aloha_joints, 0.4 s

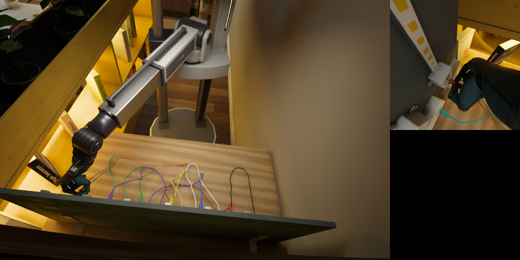R joints 34 87 244 -9 -55 79, 756 -472 157, 53 21 -82, -10 -95 -31, 0, tips 18 39 104, 19 59 103, 7 32 70, -8 29 64, -17 31 56. Torso joints 705. Base. Camera 1011 -160 899, -57 15 -81, 12 99 9
[0.596, 1.518, 0.244, -0.153, -0.962, 1.383, 0.00, 0.018, 0.039, 0.104, 0.019, 0.059, 0.103, 0.007, 0.032, 0.070, -0.008, 0.029, 0.064, -0.017, 0.031, 0.056, 0.705, 0.000, 0.000, 0.000]

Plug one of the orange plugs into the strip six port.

[0.590, 1.519, 0.250, -0.156, -0.963, 1.386, 0.00, 0.023, 0.065, 0.081, 0.025, 0.036, 0.085, 0.007, 0.032, 0.070, -0.008, 0.028, 0.063, -0.016, 0.031, 0.056, 0.705, 0.000, 0.000, 0.000]
